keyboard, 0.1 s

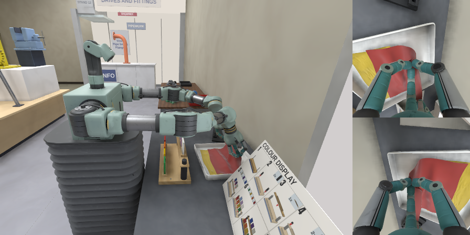R 336 506 765, 40 91 1, -81 35 46, 0, tips 0 -7 144, 5 5 144, -9 4 143. L 315 507 946, 37 93 1, 84 -34 43, 3, tips 0 10 145, 4 -4 143, -11 -7 144. Base. Camera 617, 1 37 93, 100 -1 0

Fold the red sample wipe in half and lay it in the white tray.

R> z4 L> x1
